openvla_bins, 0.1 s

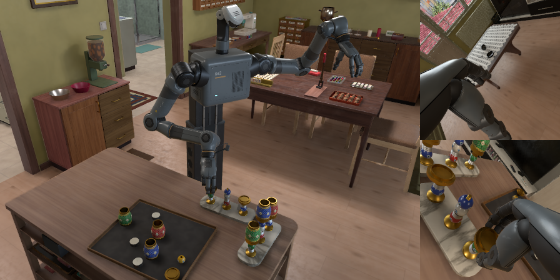R 5 215 1502, -1 87 49, -5 49 -87, 47, tips 16 15 123, 26 79 125, 6 79 124, -13 41 62. L 645 -331 1572, -2 87 49, -49 -43 76, 96, tips 17 13 122, 29 -106 123, 6 -107 125, -18 -107 121. Camera 1020, 2 -87 -49

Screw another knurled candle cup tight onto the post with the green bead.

128 129 128 127 158 144 85 128 128 128 128 128 128 128 128 128 128 128 128 128 128 128 128 128 128 255 128 128 128 128 128 128 128 128 128 128 128 128
